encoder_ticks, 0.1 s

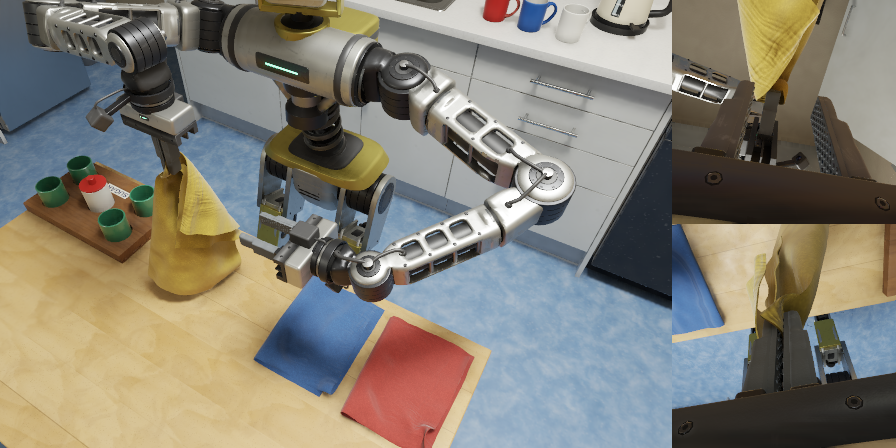R joints 108 22 -82 100 -71 101 81, 379 -40 1142, 0 0 -100, 2 -100 0, 2. L joints 70 73 -88 112 -6 50 -105, 378 127 1076, 1 -100 -7, 100 0 1, 44. Torso joints 446. Base. Camera 807 524 1691, -60 -35 -72, -51 86 1
3275,2297,1115,3191,1244,3199,2967,2,2843,2874,1047,3319,1984,2612,853,44,446,0,0,2048

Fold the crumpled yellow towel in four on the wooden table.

3275,2296,1115,3191,1244,3199,2968,0,2842,2875,1047,3319,1985,2612,852,44,446,0,0,2048
